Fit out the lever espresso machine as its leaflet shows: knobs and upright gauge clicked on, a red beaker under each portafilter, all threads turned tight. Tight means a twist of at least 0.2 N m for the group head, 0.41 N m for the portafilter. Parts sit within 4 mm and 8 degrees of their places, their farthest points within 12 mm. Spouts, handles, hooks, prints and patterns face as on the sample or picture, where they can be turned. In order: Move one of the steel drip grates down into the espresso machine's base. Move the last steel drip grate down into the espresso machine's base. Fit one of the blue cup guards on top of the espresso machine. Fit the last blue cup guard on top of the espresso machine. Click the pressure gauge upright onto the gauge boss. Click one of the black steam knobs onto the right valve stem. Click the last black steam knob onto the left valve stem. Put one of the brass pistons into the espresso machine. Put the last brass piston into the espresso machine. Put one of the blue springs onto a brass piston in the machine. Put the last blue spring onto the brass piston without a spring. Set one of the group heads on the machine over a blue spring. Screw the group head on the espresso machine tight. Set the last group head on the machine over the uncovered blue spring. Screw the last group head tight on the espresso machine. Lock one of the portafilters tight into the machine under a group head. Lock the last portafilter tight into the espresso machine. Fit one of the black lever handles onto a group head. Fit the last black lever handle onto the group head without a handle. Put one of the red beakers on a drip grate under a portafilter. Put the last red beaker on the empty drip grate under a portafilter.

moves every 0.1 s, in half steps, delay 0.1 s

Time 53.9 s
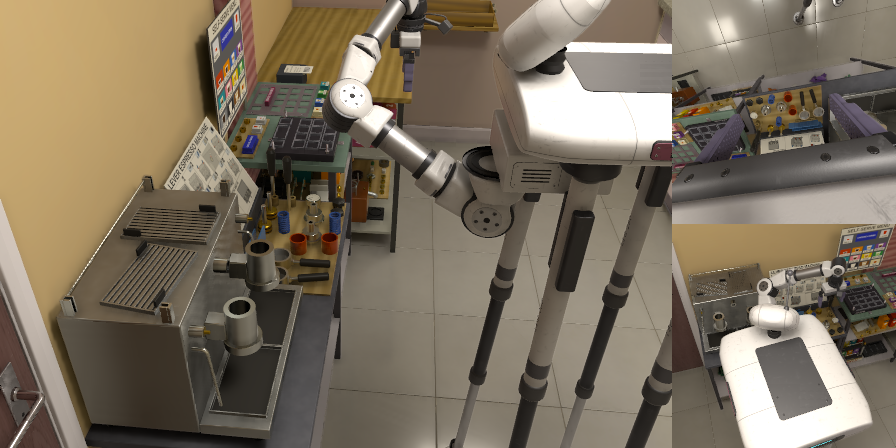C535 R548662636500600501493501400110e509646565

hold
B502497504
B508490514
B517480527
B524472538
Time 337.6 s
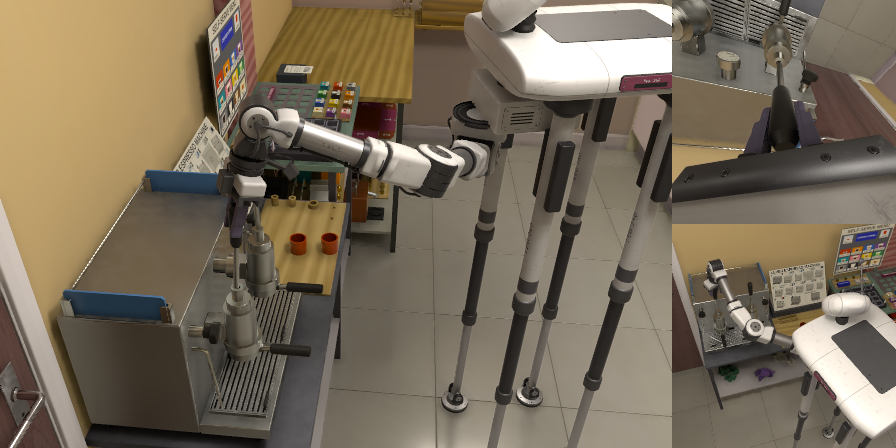C535 R452683507473596488540499408028e548665531

R486518495507500490500
R490526497504500494500
R492528497
hold
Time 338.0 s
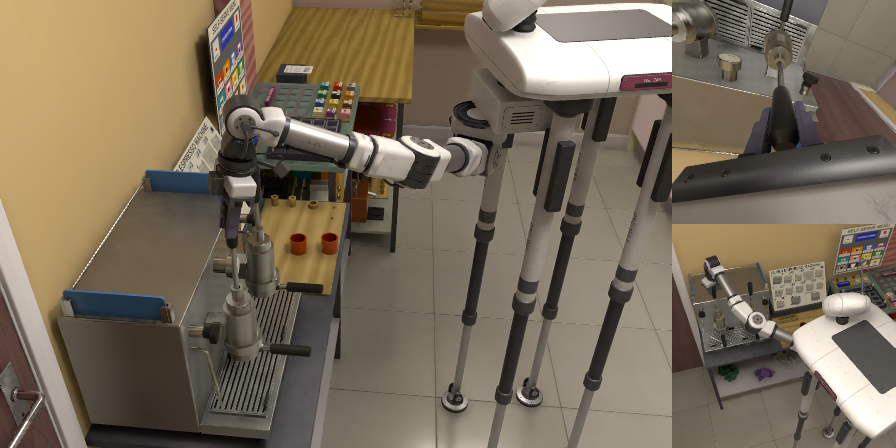C535 R450683506480597490540499408028e541664536

hold
R494518498
R494506498502500498500
R500496500500500502500
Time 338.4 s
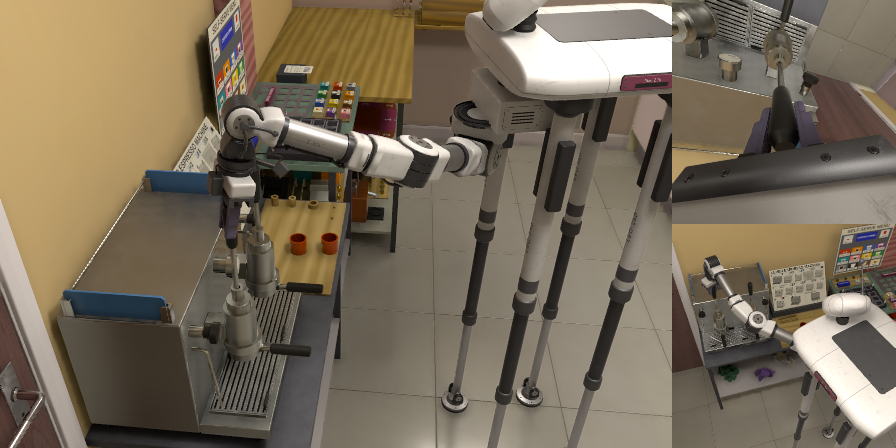C535 R450683506480598490540499408028e540664537

R508484505498500506500
R518476507495500510500
R521474509493500510500
R514486507495500508500
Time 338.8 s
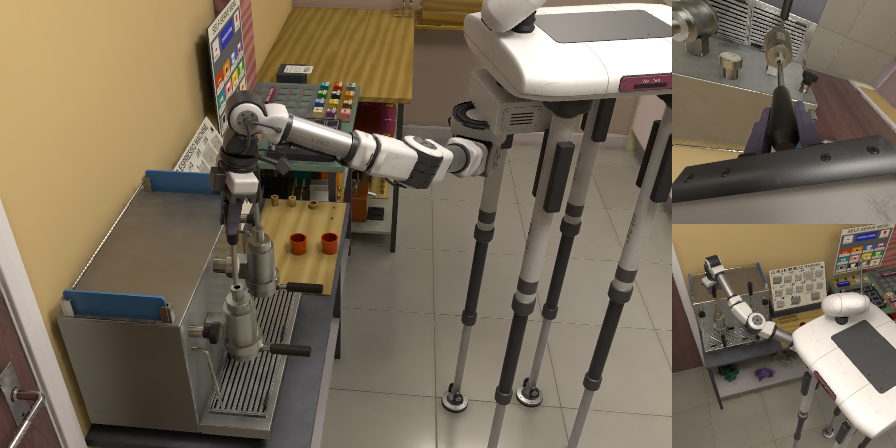C535 R451681507477597489540499409028e544663535

hold
R500500500
hold
R500502500
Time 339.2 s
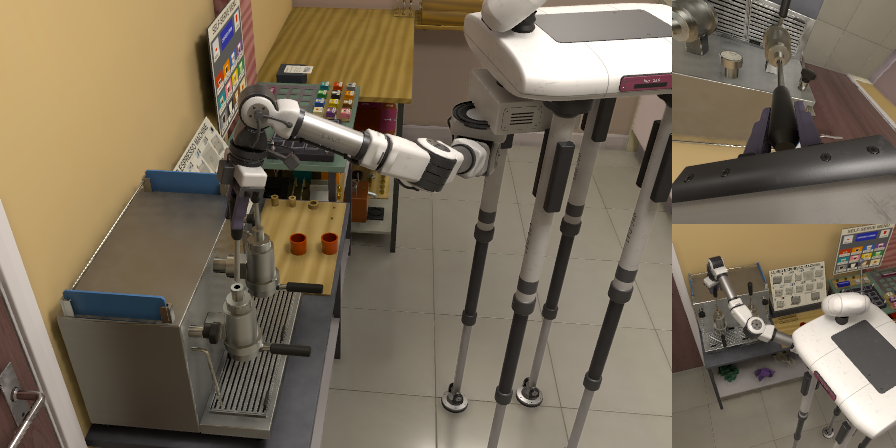C535 R453679508474596487540499409028e548662532

R498514498500502500500
R496524496
R496522498
R500514500
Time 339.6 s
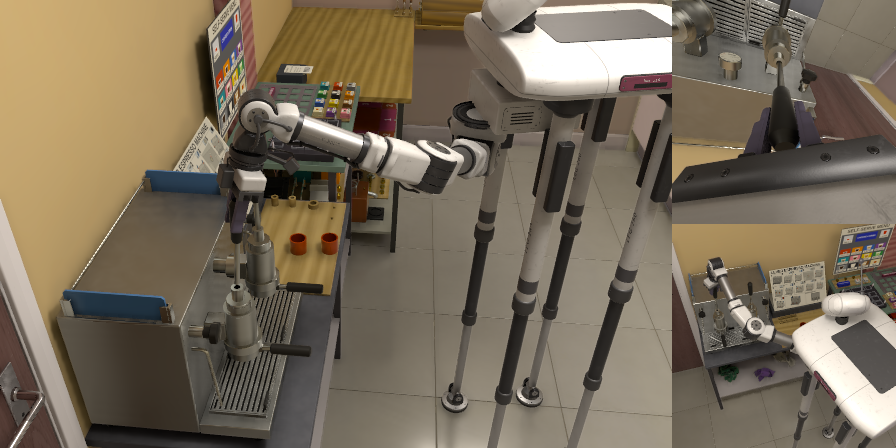C535 R453681507474596487540499408028e549664531

R502506500500500498500
R498502500502500494500
R490504495505500488500
R486506493507500486500
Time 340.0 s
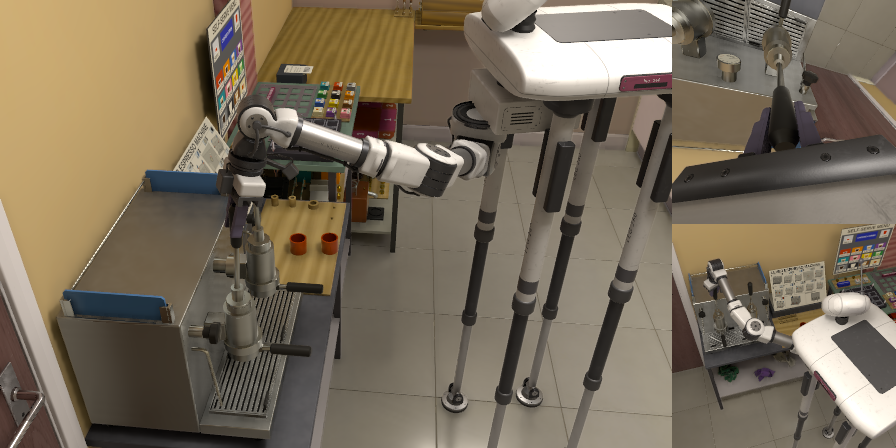C535 R452683507475596488540499408028e548665531

R486516493505500488500
R490522495502500494500
hold
R498516498
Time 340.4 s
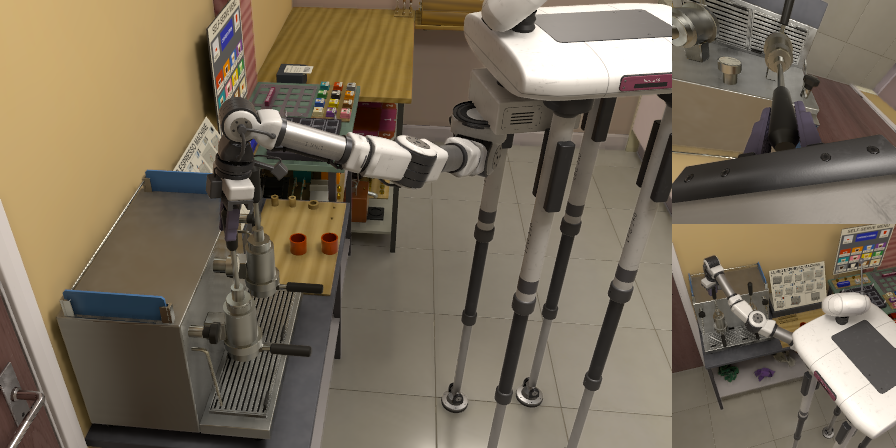C535 R450685506482598491539499408028e539664537

hold
hold
R496532496502500498500
R496548496
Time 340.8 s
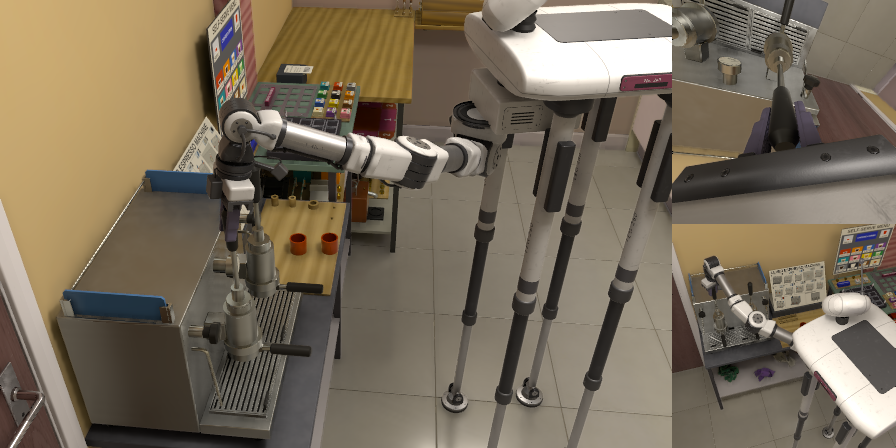C535 R450685506482598491539499408028e540664537

R496558496
R496554498
R496542498
R496534498502500496500
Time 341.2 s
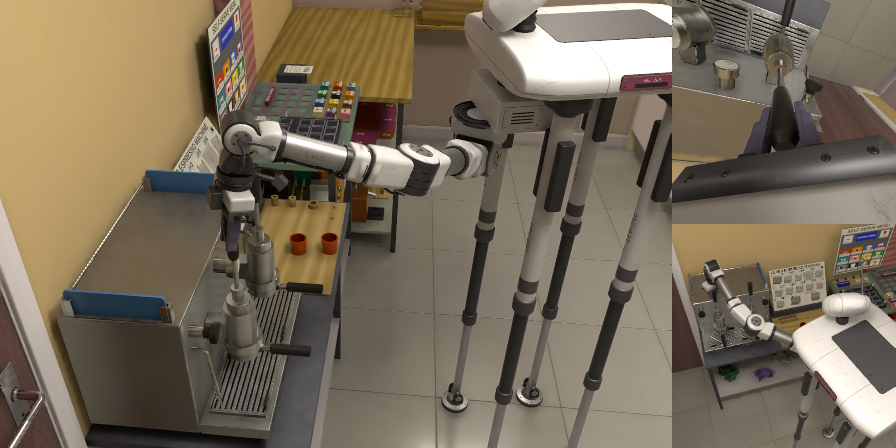C535 R450691506482598491539499408028e541667534

hold
hold
R498516498500500498500
R500504498500500500513
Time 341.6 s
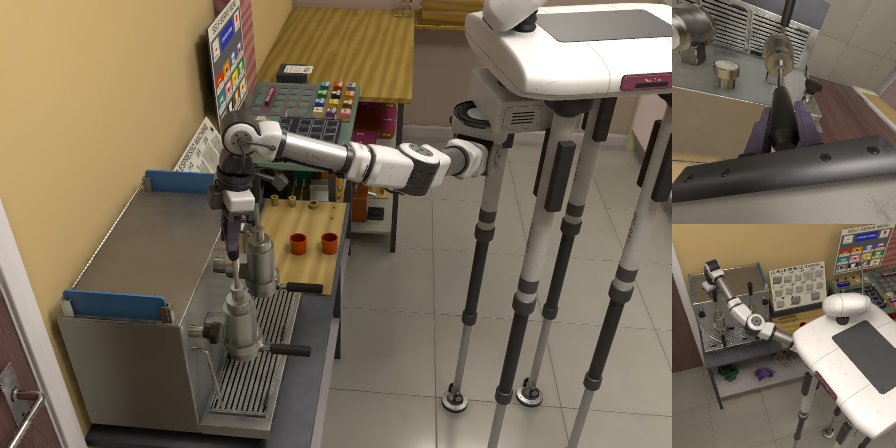C535 R450691506482598491539499408028e541667535

R500500498
hold
R500500500
hold
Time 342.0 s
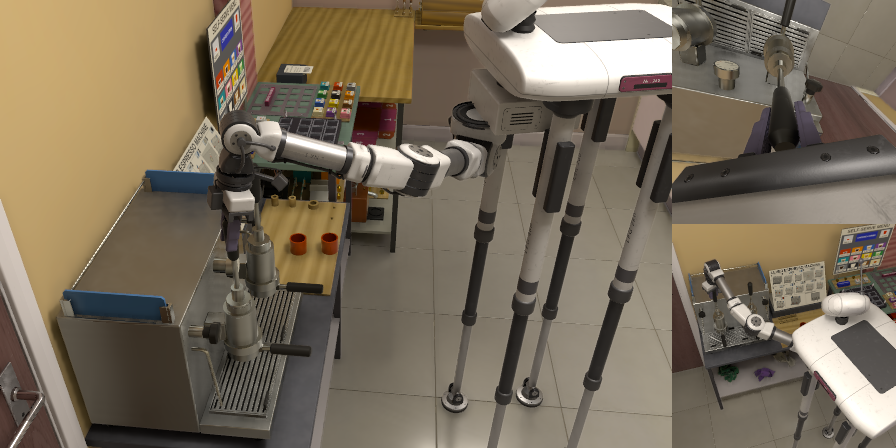C535 R450691506482598491539499408033e541667535

hold
R502496500500500500525
R504476502
R508454505
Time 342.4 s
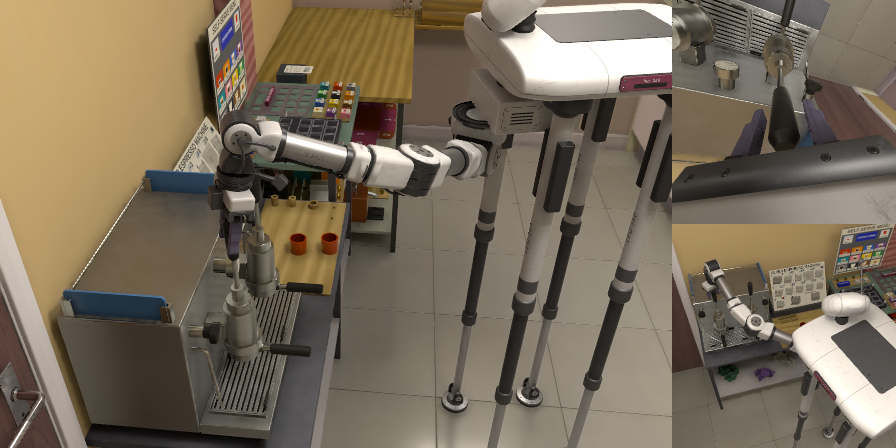C535 R450690506482598491539499408055e541667534

R512440507
R513438509
R515450517502498500500
R522468527506496498500
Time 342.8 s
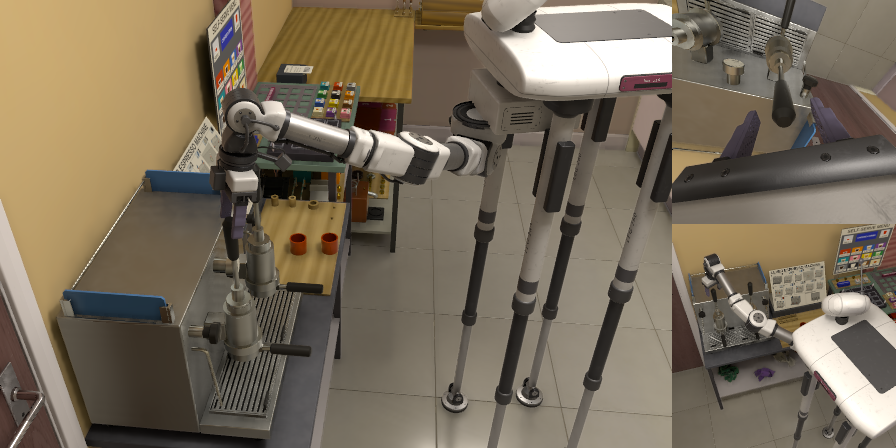C535 R453679507482598491539499408066e541661538

R535492546512492499500
R544514567518488497500e551524457
R549534579522484495500
R549548587522482495500e561534456
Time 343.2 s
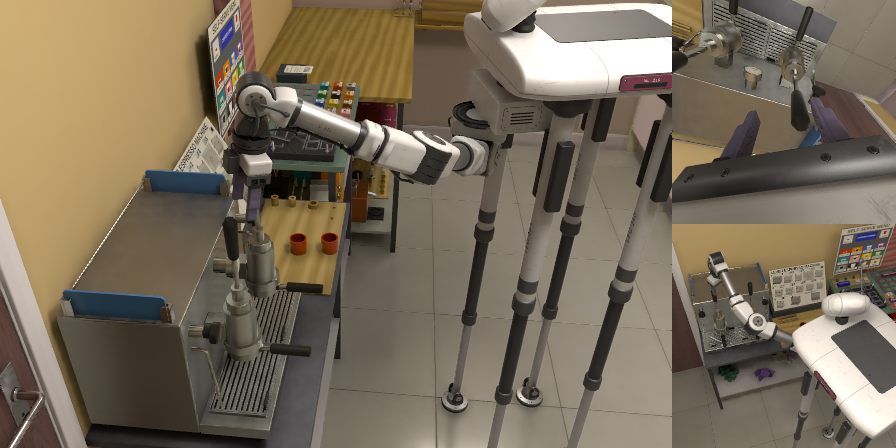C535 R459676517484599498544505411066e548661533

R548560589524482494500e563528462
R546564591524482494500e554534467
R540568589524482494500e548530473
R536572588525482492500e545522479
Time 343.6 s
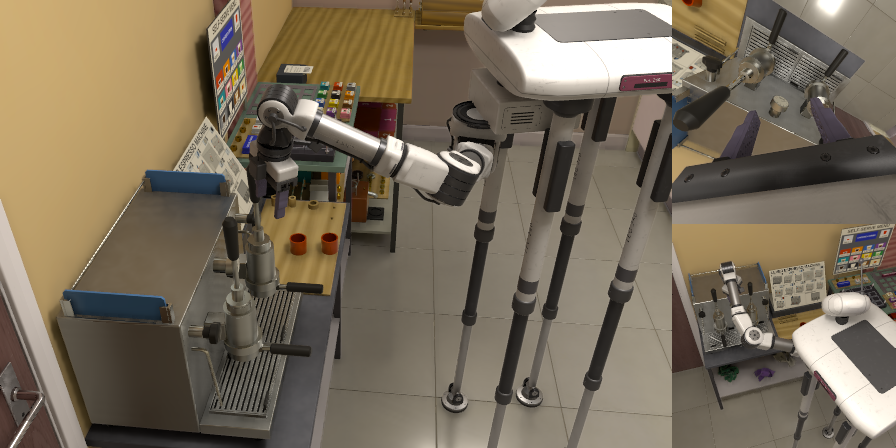C535 R470688535487598512556517419066e560668525

R532574588527482490500e535528482
R529574586527482490500
R525576586525482490500
R523578586525482488500
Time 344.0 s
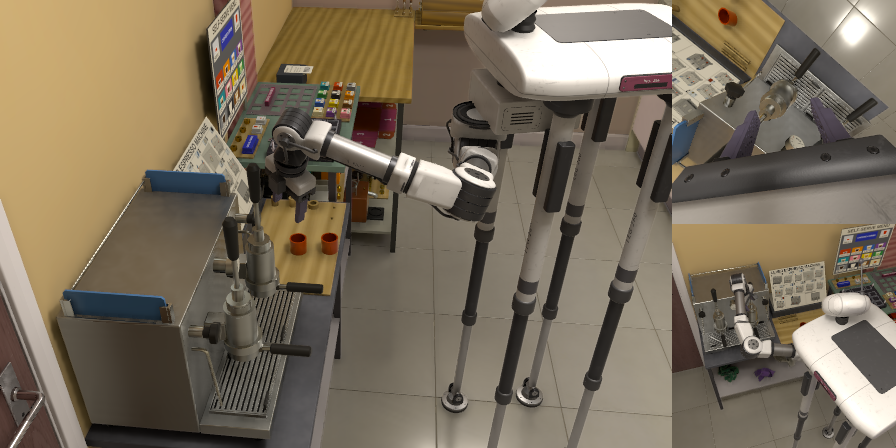C535 R477703554490596527568526431066e568674521

R521578585523484487500
R519578585523484487500
R517578583523484485500
R515578581523484485500
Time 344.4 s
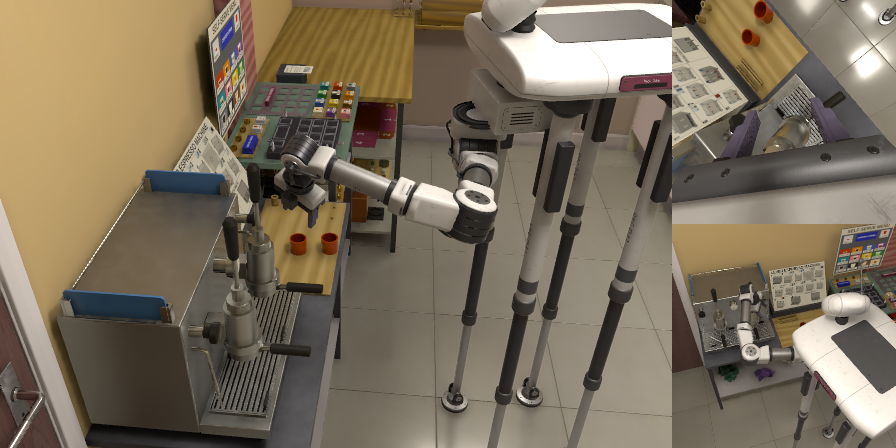C535 R482719572495591542578530445066e569685518

R515578583523484485500e496554498
R515578583523484483500e492554501
R517578583521484483500e492558503
R519578581521486483500e488560507
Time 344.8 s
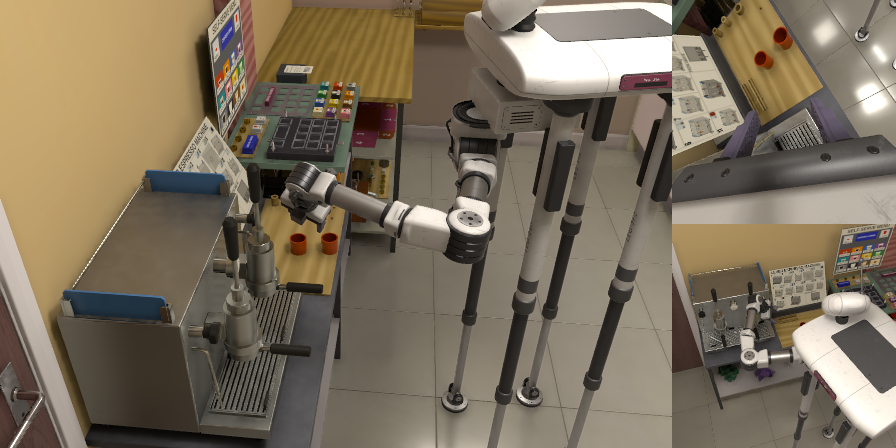C535 R485736590499583556587528460066e568697518

R519574581521486481500
R519574581521486481500
R521574583521488481500
R523574584521488479500
